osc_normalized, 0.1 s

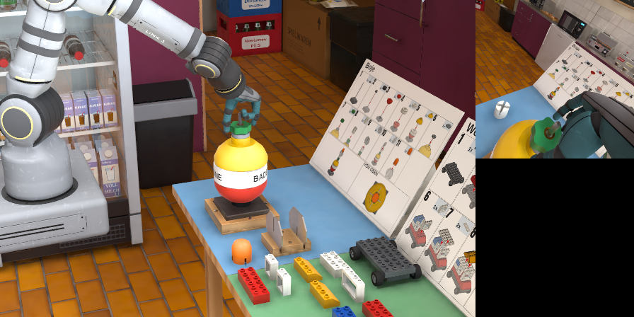R 485 -17 221, -6 24 -97, 97 24 0, 38, tips 13 5 105, 13 74 105, 6 37 63. Base. Camera -53 -1454 805, 32 86 -40, 94 -35 -1

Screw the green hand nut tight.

[0.000, 0.000, 0.000, 0.000, 0.000, 0.000, 0.16, 0.000, 0.027, 0.000, 0.000, -0.028, 0.001, 0.000, 0.000, 0.000, 0.000, 0.000, 0.000]
